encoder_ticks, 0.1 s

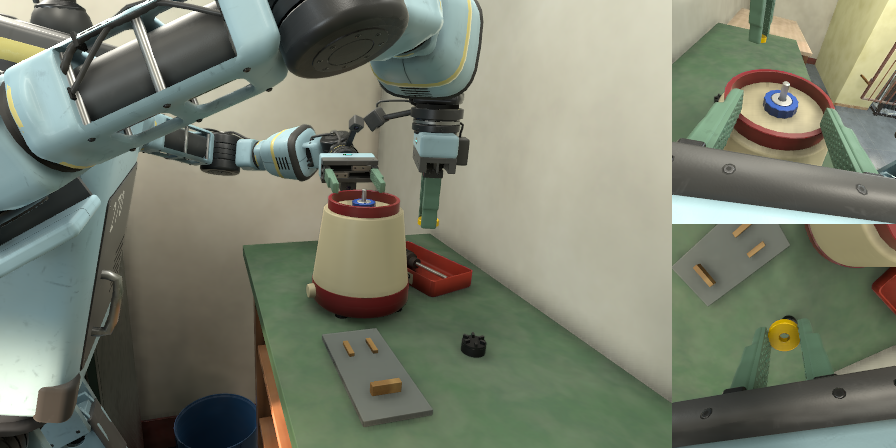R joints 133 22 -116 83 -62 80 71, 520 -129 209, 0 0 -100, 33 94 0, 28. L joints 74 46 -60 94 -37 55 -73, 483 85 205, -8 -99 -15, -100 8 0, 75. Torso joints 490. Base. Camera 221 -726 399, 25 92 -30, 97 -25 3
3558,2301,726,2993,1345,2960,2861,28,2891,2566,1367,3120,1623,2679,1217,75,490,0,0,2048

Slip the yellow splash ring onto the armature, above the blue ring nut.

3569,2238,753,2983,1367,2969,2881,0,2890,2566,1359,3118,1611,2680,1213,75,490,0,0,2048
